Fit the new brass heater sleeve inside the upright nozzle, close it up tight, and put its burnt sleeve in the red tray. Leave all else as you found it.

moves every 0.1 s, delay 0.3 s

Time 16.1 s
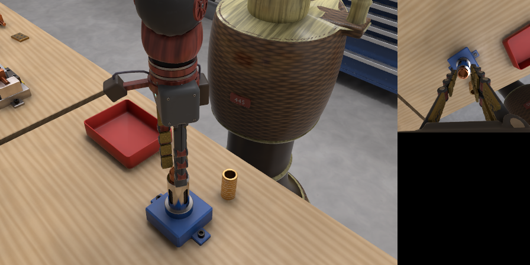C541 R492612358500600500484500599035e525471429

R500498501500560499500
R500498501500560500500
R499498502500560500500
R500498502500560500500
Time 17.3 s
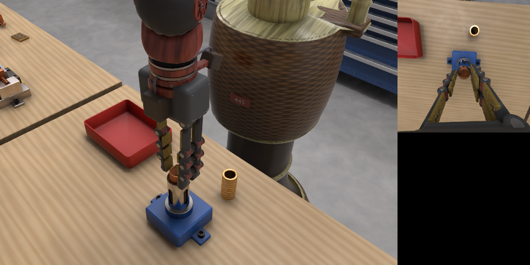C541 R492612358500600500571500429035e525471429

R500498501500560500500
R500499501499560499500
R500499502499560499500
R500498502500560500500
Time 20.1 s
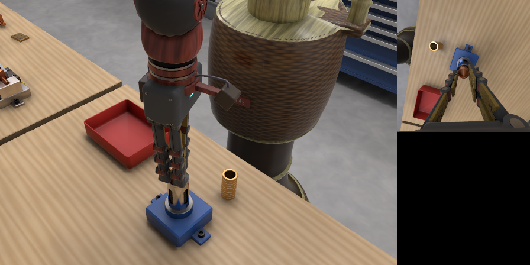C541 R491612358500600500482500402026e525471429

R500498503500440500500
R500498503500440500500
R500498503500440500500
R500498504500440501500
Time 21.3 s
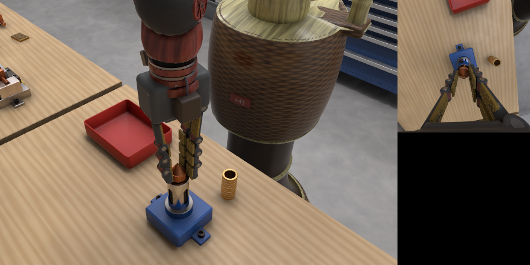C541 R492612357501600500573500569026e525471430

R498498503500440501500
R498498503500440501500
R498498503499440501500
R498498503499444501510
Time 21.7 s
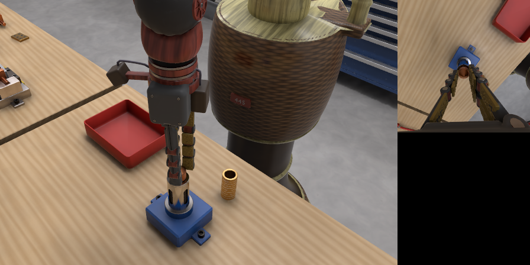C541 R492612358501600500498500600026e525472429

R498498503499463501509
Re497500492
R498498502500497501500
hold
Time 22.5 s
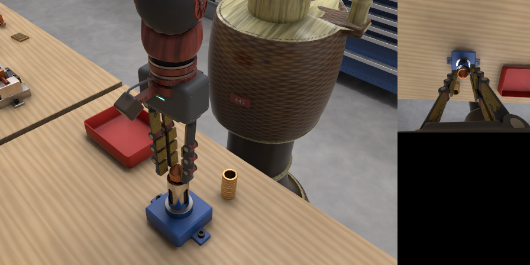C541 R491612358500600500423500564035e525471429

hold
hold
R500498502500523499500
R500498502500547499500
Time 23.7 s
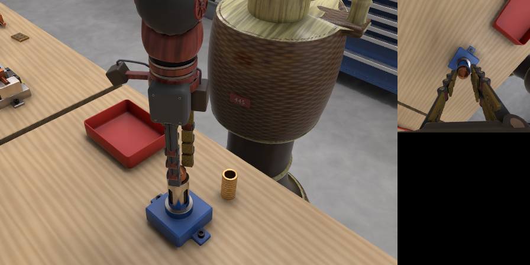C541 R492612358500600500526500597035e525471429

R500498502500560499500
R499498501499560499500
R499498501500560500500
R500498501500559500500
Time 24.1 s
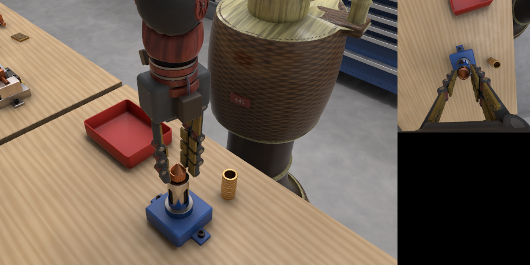C541 R492612358500600500589500545035e525471429

R501498501500559500500
R500499502500560500500
R499499502500560499500
R499498502500560499500
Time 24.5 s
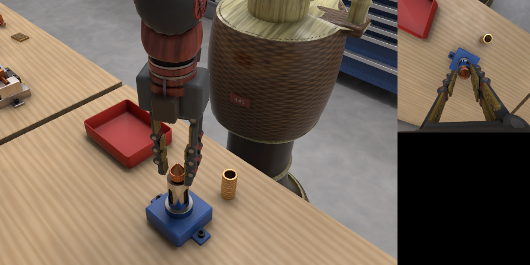C541 R492612358500600500589500455035e525471429

R500498501500560500500
R500498501500560500500
R500498501500560500500
R500498502500560500500
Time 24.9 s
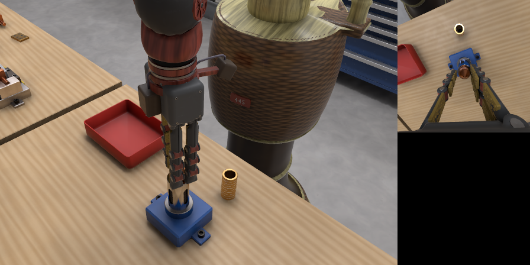C541 R491612358500600500536500407035e525471429

R500498502500560500500
R500499501499560500500
R500499501499560500500
R500499502500556499481
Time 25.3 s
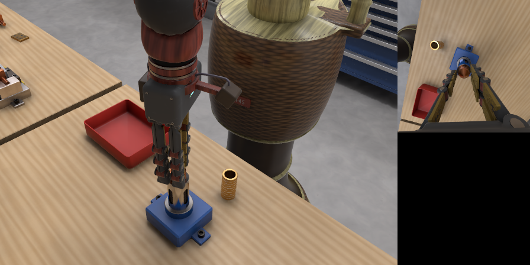C541 R492612358500600500446500416035e525471429

R500498502500536499500
R499498501500515500500
hold
hold
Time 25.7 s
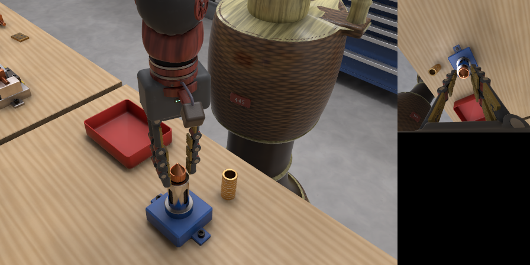C541 R492612358500600500404500472035e525471429

hold
hold
hold
hold
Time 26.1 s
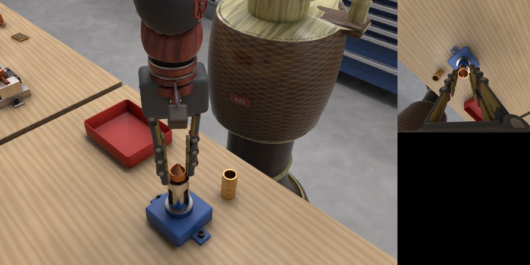C541 R492612358500600500401500485027e525471429

R499498501500477500500
R499498501499453500500
R499498501499440500500
R500498501499440500500
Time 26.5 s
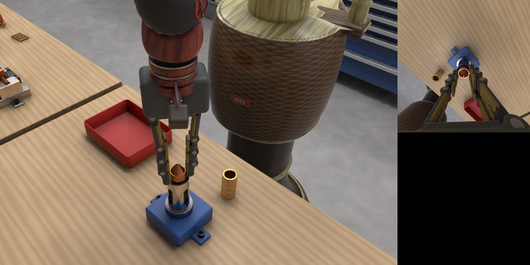C541 R492612358500600500401500483026e525471429

R500498502500440501500
R500498502500440501500
R500498502499440500500
R500498502499440500500
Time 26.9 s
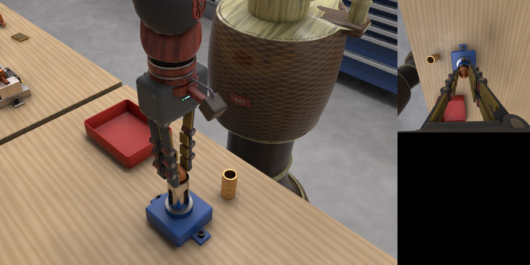C541 R491612358500600500436500424026e525472429

R500498503499440500500
R500498503500440500500
R500498503500440500500
R500498503500440500500
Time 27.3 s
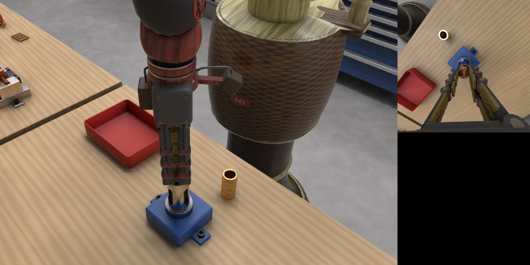C541 R491612358500600500524500403026e525471429

R500498504500440500500
R500498504500440500500
R500498504500440500500
R500498504500440501500
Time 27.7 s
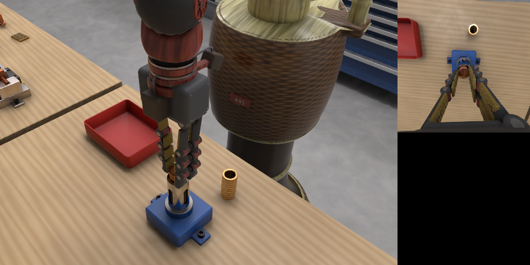C541 R491612357500600500583500444026e525471430

R499498504500440501500
R499498504501440501500
R499498504501440501500
R499498504500440501500
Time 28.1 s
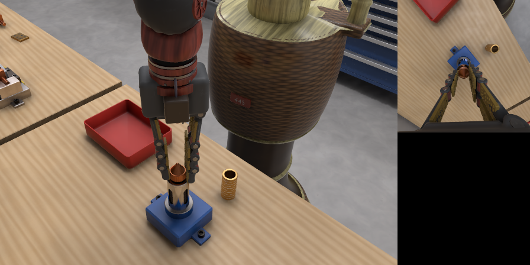C541 R492612357500600499597500524026e525471430

R498498504500440501500
R498498504500440501500
R498498503500440501500
R498498503499440501500
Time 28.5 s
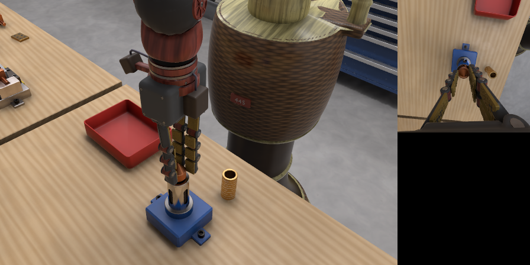C541 R492611358501600500548500588026e525472430

R498498503499440501500
R498498503499444501510
R498498502499463501509
hold
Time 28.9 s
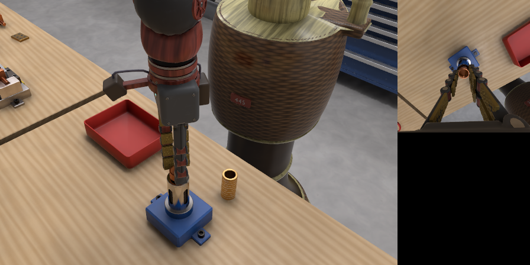C541 R492611358501600500457500590026e525472430

hold
hold
hold
R500498502500500500500
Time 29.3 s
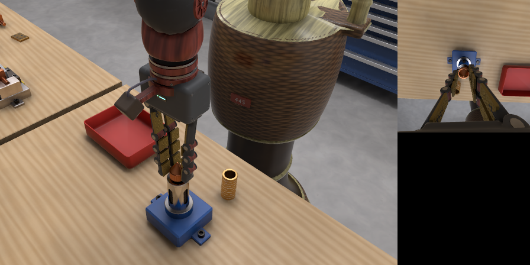C541 R492611358500600500423500564027e525472430

hold
hold
R500499501
hold
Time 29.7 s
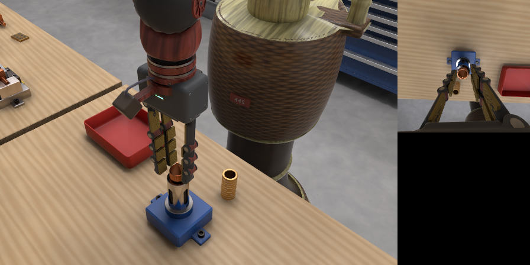C541 R491611358500600500423500564035e525472430

hold
hold
R500498502500523500500
R500498502500546500500
R500498501500558500500
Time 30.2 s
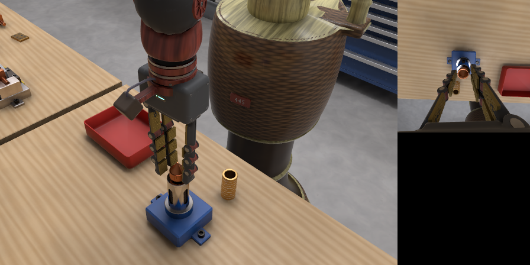C541 R491612358500600500423500564035e525472430

R500498501500559500500
R500498501500559500500
R500498502500559500500
R499498502500559499500
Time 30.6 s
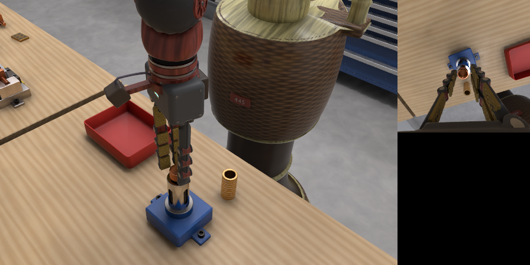C541 R492611358500600500473500596035e525472430

R499499502500559499500
R499499501500559500500
R500498501500559500500
R501498501500559500500
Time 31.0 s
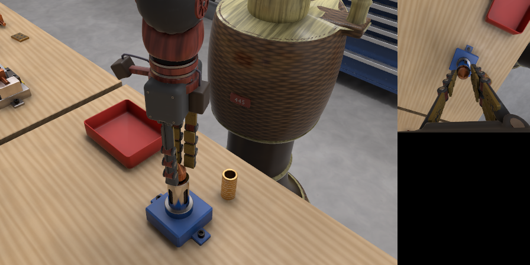C541 R492611358500600500553500585035e525472430

R500498502500559500500
R500498502500559500500
R499498501500559499500
R500498501500559499500
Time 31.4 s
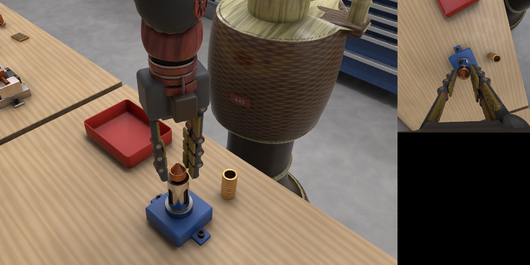C541 R492611358500600500596500529035e525472430

R499499501500559500500
R500498501500558500500
R500498502500559500500
R500498502500559500500
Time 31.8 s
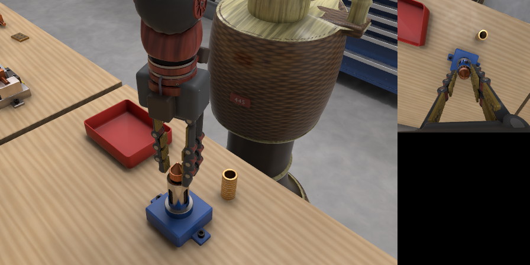C541 R492611358500600500586500450035e525472430

R500498502500555500481
R500498501499536500500
R500498501499515500500
hold
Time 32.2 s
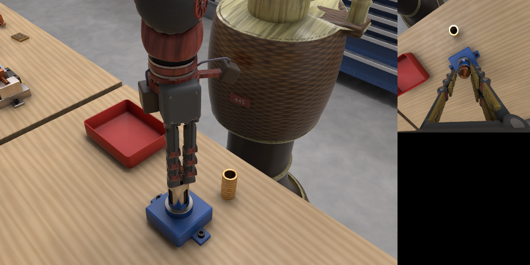C541 R491611358500600500522500402035e525472430

hold
hold
R500499503500496500500
R500499503500477500500
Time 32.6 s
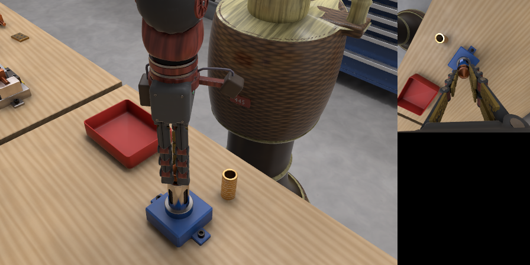C541 R492611358500600500490499401027e525472430

R500498503500456500500
R500498503500443500500
R500498503500440500500
R500498503500440500500
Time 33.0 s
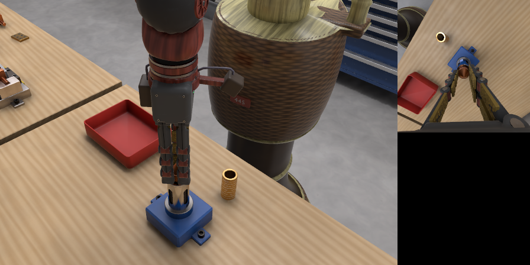C541 R492611358500600499509499400026e525472430

R500498503500440501500
R500498503500440501500
R500497503500440501500
R499497503501440501500
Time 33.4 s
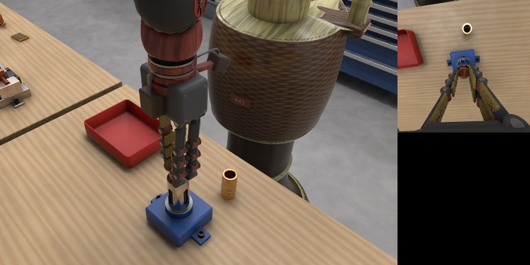C541 R492611358500600499579499438026e525472430

R499497503501440501500
R499497504501440501500
R499497504500440501500
R499497504500440501500
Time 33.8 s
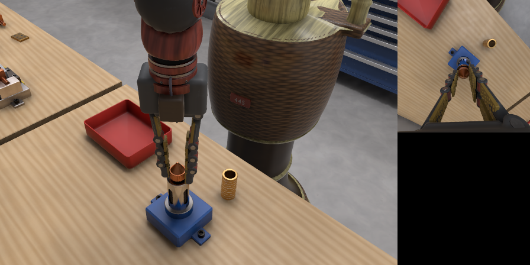C541 R492611358500600499600500506026e525472430

R499497503500440501500
R499497503500440501500
R499496503500440501500
R499496503499440501500
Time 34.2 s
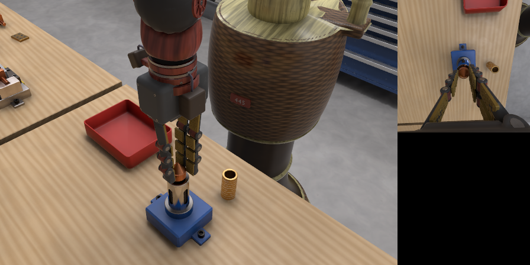C541 R492611358501600500556500583026e525472430

R498496503499440501500
R498496503499440501500
R498496503499443501500
R499496502499463501500
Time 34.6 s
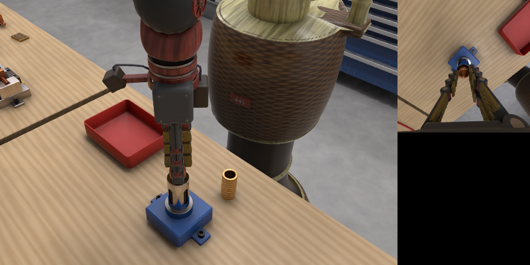C541 R492611358501600500477500597026e525472430

R499498502500484501500
hold
hold
hold
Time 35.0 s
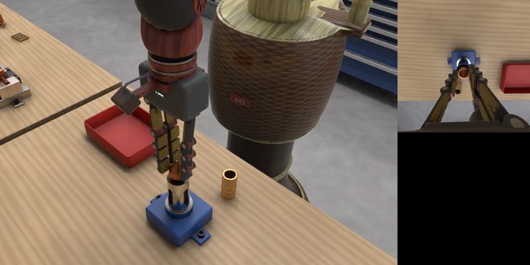C541 R491610358500600499424500565026e526471431

hold
R500489502500503499500
R503480500500507499500
R511478495500511500500
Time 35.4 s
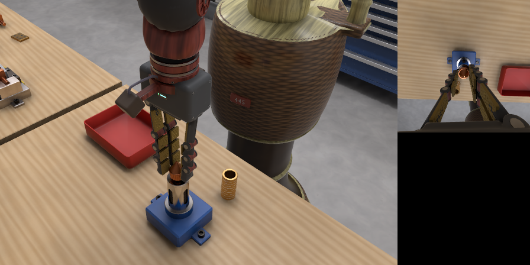C541 R492611358499600500423500564026e526472431

R520486488500514500500
R531505480500515500500
R537522475500515500500
R538536475500515500500
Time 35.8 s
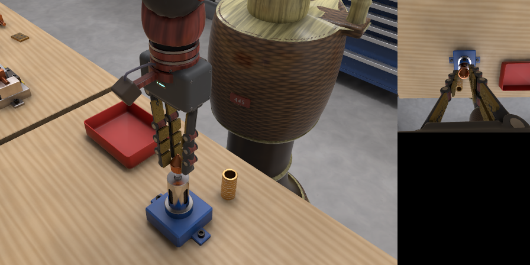C541 R493605357500600500429500570026e527469432

R535540477499515499500
R531545481499515499500
R526547485499516499500
R519549489499515500500
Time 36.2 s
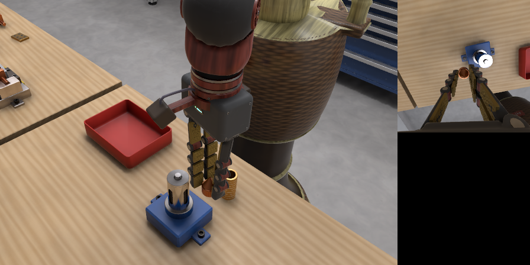C541 R509615346499600501448499585026e533477421

R513546493499514500500
R506533497499509500500
R501518500
R499505501
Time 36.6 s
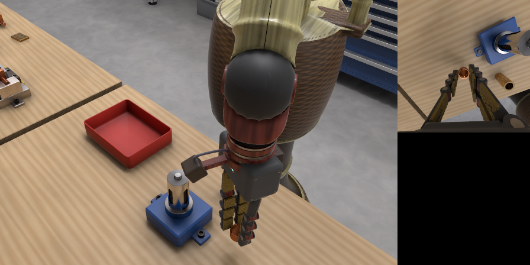C541 R518634340500600501466499594026e535490409

hold
hold
R500500502500500500514
hold
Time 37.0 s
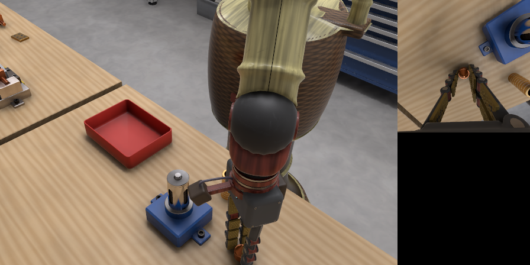C541 R519641339500600500472500596026e535493407

hold
hold
hold
hold
hold
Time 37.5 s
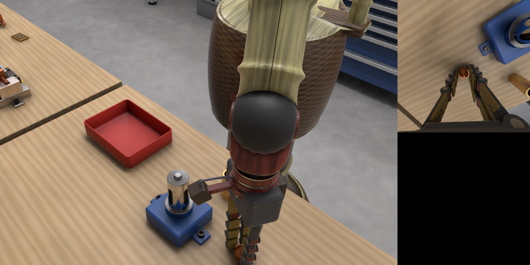C541 R519641339500600500472500596026e535493407

hold
hold
R499489501500500500516
R499478502
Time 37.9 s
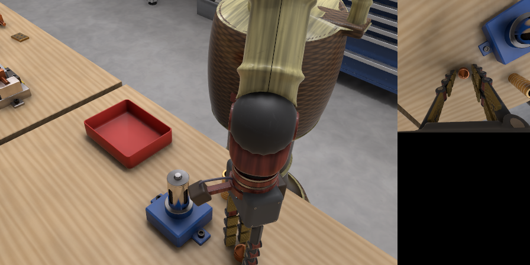C541 R519642339500600500472500596040e535493407

R496461504
R492450508
R484444511
R477447516
R470452520
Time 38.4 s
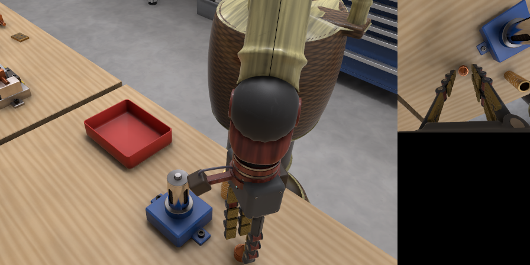C541 R518632340500600500472500596044e536485413

R466457524
R462465527
R460474528500500500500
R464492525
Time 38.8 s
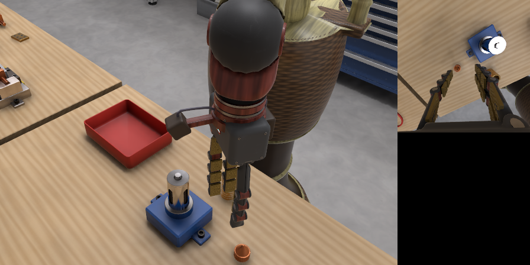C541 R509612346500600500472500596056e533473426

R472509519
R484527512
R493535505
R498533502
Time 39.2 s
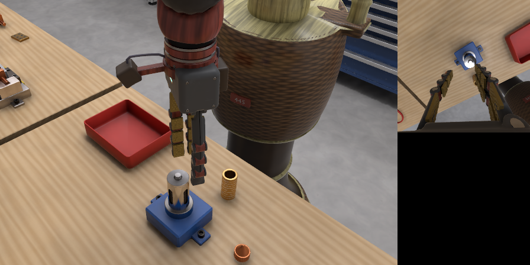C541 R496604355500600499472501596056e529469432

R500525502500500500475
R500511502
hold
hold
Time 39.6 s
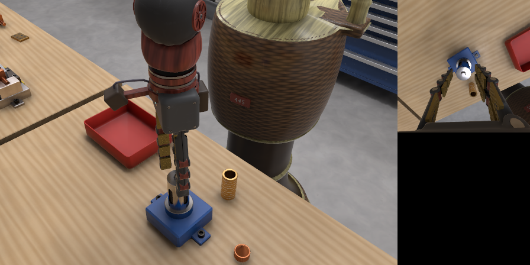C541 R491618358500600500472500596056e524476427

hold
hold
hold
R499499502
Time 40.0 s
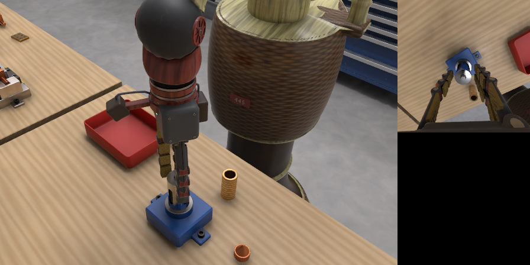C541 R492620358500600500472500596050e524476427

hold
hold
R499491502
R500482502
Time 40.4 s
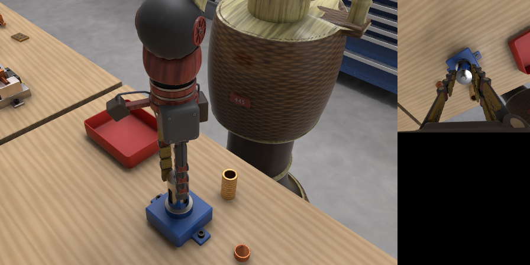C541 R492620358500600500472500596036e524476427

R500470502
R500464502
R500460502
R499462502
